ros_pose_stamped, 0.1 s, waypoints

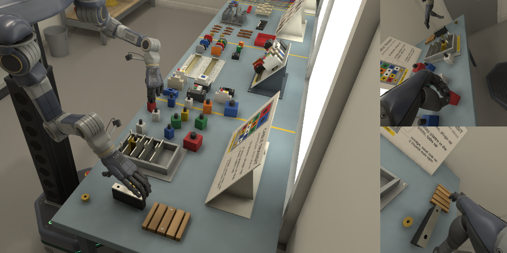R 480 -314 98, -1 -9 -100, 100 -10 0, 96, tips 15 -36 106, 21 130 107, 4 130 108, -12 131 105, -31 124 85. L 334 216 71, 0 0 -100, -49 87 0, 7, tips 15 -35 125, 24 -56 126, 6 -58 126, -10 -40 66, -21 -39 59. Base. Camera 877 -953 960, -22 74 -63, 95 32 5
right_pose: {position: {x: 0.4798, y: -0.3135, z: 0.0977}, orientation: {x: 0.739, y: 0.672, z: -0.034, w: 0.028}}
right_gripper: {position: 0.0960}
right_thumb: {thumb_x: 0.0149, thumb_y: -0.0361, thumb_z: 0.1058}
right_index: {index_x: 0.0209, index_y: 0.1295, index_z: 0.1070}
right_middle: {middle_x: 0.0040, middle_y: 0.1304, middle_z: 0.1084}
right_ring: {ring_x: -0.0124, ring_y: 0.1310, ring_z: 0.1049}
right_little: {little_x: -0.0307, little_y: 0.1239, little_z: 0.0848}
left_pose: {position: {x: 0.3339, y: 0.2157, z: 0.0705}, orientation: {x: -0.256, y: 0.967, z: -0.001, w: 0.001}}
left_gripper: {position: 0.0067}
left_thumb: {thumb_x: 0.0151, thumb_y: -0.0352, thumb_z: 0.1250}
left_index: {index_x: 0.0241, index_y: -0.0564, index_z: 0.1260}
left_middle: {middle_x: 0.0063, middle_y: -0.0575, middle_z: 0.1257}
left_ring: {ring_x: -0.0099, ring_y: -0.0400, ring_z: 0.0657}
left_little: {little_x: -0.0211, little_y: -0.0388, little_z: 0.0593}
base: {forward: 0.0000, left: 0.0000, turn_left: 0.000}

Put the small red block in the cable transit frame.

right_pose: {position: {x: 0.4797, y: -0.3132, z: 0.0978}, orientation: {x: 0.737, y: 0.674, z: -0.031, w: 0.031}}
right_thumb: {thumb_x: 0.0150, thumb_y: -0.0356, thumb_z: 0.1065}
right_index: {index_x: 0.0208, index_y: 0.1295, index_z: 0.1071}
right_middle: {middle_x: 0.0040, middle_y: 0.1302, middle_z: 0.1081}
right_ring: {ring_x: -0.0123, ring_y: 0.1312, ring_z: 0.1048}
right_little: {little_x: -0.0308, little_y: 0.1245, little_z: 0.0841}
left_pose: {position: {x: 0.3341, y: 0.2154, z: 0.0893}, orientation: {x: -0.256, y: 0.967, z: -0.001, w: 0.001}}
left_gripper: {position: 0.0000}
left_thumb: {thumb_x: 0.0161, thumb_y: -0.0459, thumb_z: 0.1212}
left_index: {index_x: 0.0233, index_y: -0.0517, index_z: 0.1242}
left_middle: {middle_x: 0.0063, middle_y: -0.0533, middle_z: 0.1233}
left_ring: {ring_x: -0.0099, ring_y: -0.0404, ring_z: 0.0606}
left_little: {little_x: -0.0201, little_y: -0.0392, little_z: 0.0553}
base: {forward: 0.0007, left: 0.0001, turn_left: 0.000}
